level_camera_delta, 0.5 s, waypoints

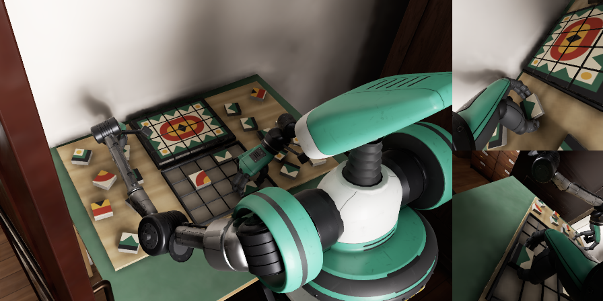R 139 1036 836, -7 100 -5, -85 -8 -52, 45, tips 15 16 124, 24 75 125, 6 75 125, -11 43 56, -22 42 51. L -252 1042 967, -1 100 2, 10 2 -99, 57, tips 15 -11 125, 24 -83 125, 6 -82 125, -10 -40 66, -21 -39 60. Base. Camera 1070, 5 72 69, 100 -7 0

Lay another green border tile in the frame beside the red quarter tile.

R500501500500500500485t500521496i499489498m500489497r500500500l500500500 L499500500500500500501t500500500i500500500m500500500r500500500l500500500 B500500500
